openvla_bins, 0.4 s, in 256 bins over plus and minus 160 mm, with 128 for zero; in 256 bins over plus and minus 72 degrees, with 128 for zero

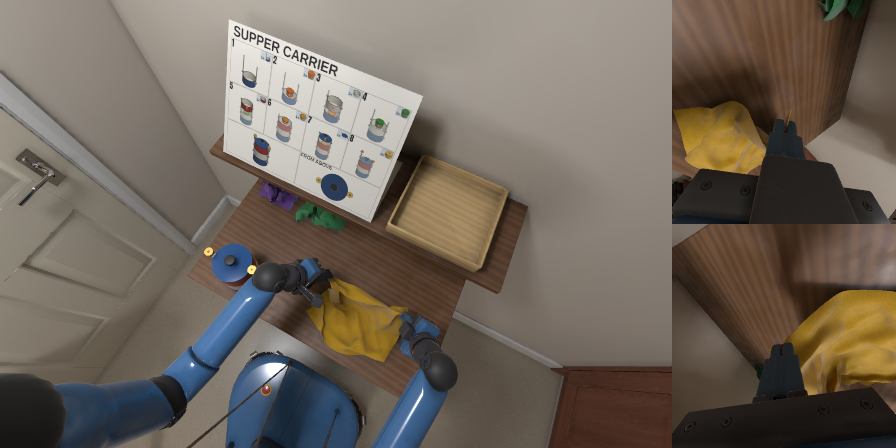R 193 256 888, -7 -20 98, -55 83 13, 2. L -26 146 930, 56 10 82, 64 -69 -35, 2. Base. Camera 1037, 2 -40 -92

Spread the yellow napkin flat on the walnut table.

141 116 164 118 134 126 12 142 117 163 125 118 128 0 128 128 128
